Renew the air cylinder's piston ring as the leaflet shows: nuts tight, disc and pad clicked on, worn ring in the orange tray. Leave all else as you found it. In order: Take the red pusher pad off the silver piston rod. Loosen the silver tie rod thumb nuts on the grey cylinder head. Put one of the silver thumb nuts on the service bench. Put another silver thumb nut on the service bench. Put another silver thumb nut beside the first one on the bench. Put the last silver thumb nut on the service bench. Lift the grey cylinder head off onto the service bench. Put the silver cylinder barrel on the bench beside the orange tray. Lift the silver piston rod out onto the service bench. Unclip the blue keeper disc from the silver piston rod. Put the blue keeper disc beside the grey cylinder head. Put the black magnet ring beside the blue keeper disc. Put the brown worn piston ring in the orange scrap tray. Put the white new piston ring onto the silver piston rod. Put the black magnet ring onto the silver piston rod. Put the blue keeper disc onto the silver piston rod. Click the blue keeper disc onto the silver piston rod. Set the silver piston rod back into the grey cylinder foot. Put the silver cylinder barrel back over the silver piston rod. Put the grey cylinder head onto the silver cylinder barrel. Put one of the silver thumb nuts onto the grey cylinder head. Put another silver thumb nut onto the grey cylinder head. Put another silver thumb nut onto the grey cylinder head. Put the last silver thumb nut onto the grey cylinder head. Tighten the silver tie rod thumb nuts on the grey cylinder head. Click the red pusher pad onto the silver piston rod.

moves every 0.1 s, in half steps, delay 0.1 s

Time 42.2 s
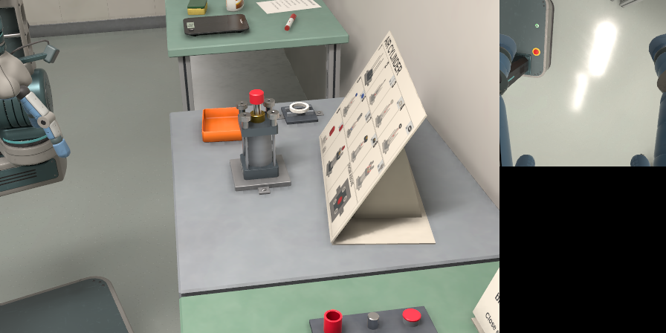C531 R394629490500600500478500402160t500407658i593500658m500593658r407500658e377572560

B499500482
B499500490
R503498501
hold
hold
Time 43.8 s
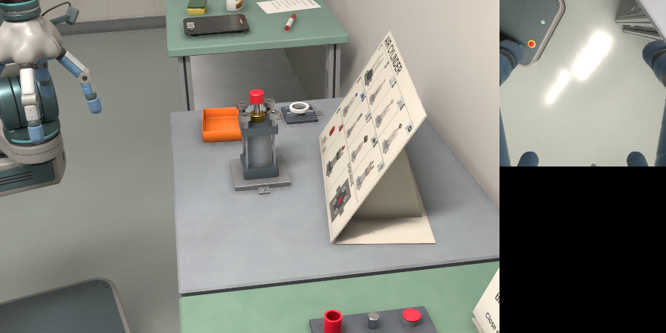C531 R409619503500600499520499402151t500415657i586500658m500586658r414500658e377573566

R586500567500460500500t500505500i493500500m500493500r507500500
R586500567500458500500t500505500
R587500569502458499500t500505500i493500500m500493500r507500500
R585500570502460499500t500505500i496500500m500496500r504500500
R586500567500460500500t500505500i493500500m500493500r507500500
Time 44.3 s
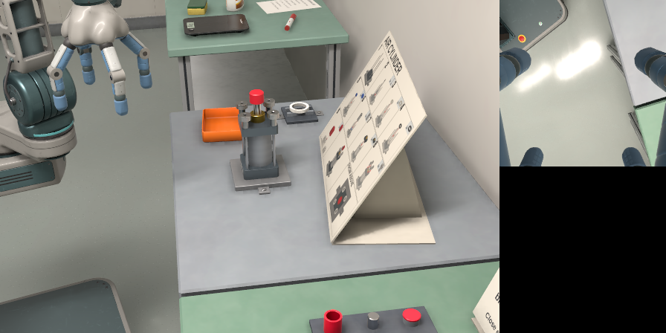C531 R432619521500600500555500417134t500424657i577500658m500577658r423500658e382572569

R586500567500460500500t500505500i496500500m500496500r504500500
R587500569501458497500t500505500i493500500m500493500r507500500
R585500570501458497500t500505500i496500500m500496500r504500500
R585500570501458497500t500506500i493500500m500493500r507500500
R586500567502460499500t500505500i496500500m500496500r504500500
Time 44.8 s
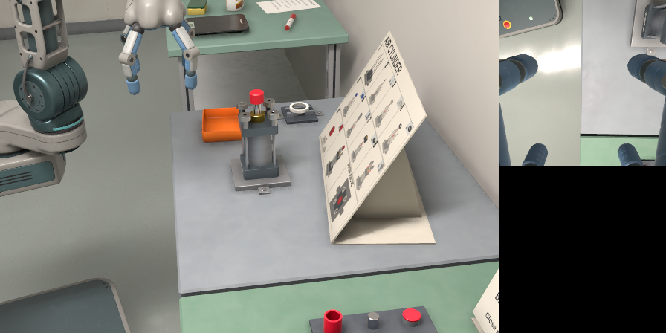C531 R455619539500600500582500443119t500431657i569500658m500569658r431500658e393572570

R586502567500460500500t500505500i493500500m500493500r507500500
R584506568499458498500t500505500i496500500m500496500r504500500
R584510568501456497500t500505500i493500500m500493500r507500500
R581520565502452499500t500505500i496500500
R576532561500452500500t500505500i496500500
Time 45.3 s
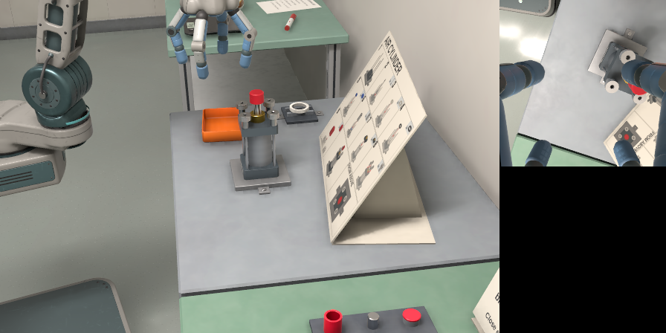C531 R478620557500600500598500479104t500439657i562500658m500562658r438500658e411575573

R557540544499460498500t500505500i495500500m500495500r505500500
R532540525501470497500t500505500m500495500r505500500
R511526508501482497500i495500500
R503510501t500507500i490500499m500490499r510500499
Rt500501500i498500500m500499500r501500500
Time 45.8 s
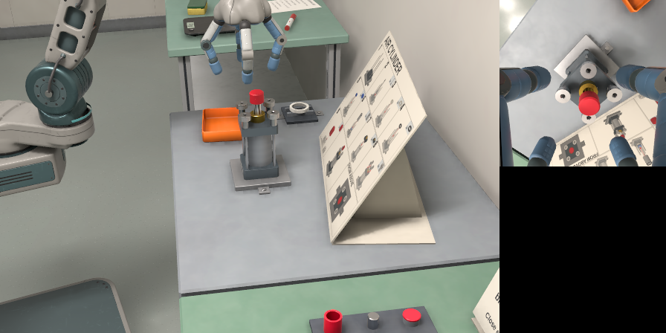C531 R491629567500600500599500512090t500446657i556500658m500555658r445500658e421579575

Rt500499500
Rm500503500r497500500
R500502500t500503500i496500500m500496500r504500500
R504506498t500509499i487500498m500487498r513500498
R508512498t500505500i495500500m500495500r505500500
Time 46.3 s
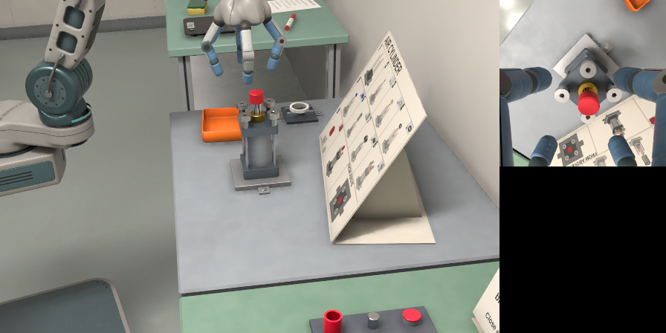C531 R491629567500600500599500512086t500447657i553500658m500553658r447500658e420578575

R508514498t500503500i495500499m500495499r505500499
R508514498t500511498i484500496m500484496r516500496
R507514497t500502500i497500500m500498500r502500500
R507514497t500510498i484500497m500485497r515500497
R507514497t500499501i501500502m500501502r499500502
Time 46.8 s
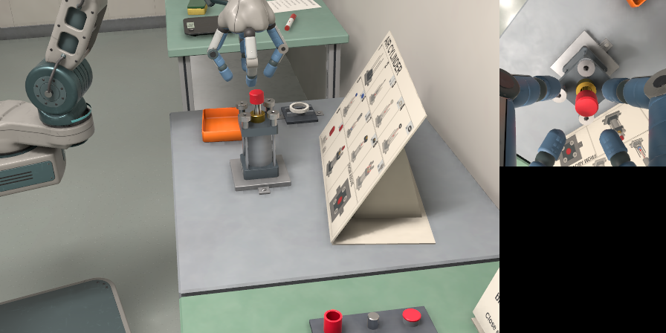C531 R493632567500600500599500512058t500460656i537500655m500537655r463500655e422579575

R508512498t500510498i487500497m500486497r514500497
R508514498t500502501i503500502m500502502r498500502e507506488
R508514498i499500502m500499502r501500502e507506483
R507514497t500501502e508508480
R508518498500498500500i499500501m500499501r501500501e509512469
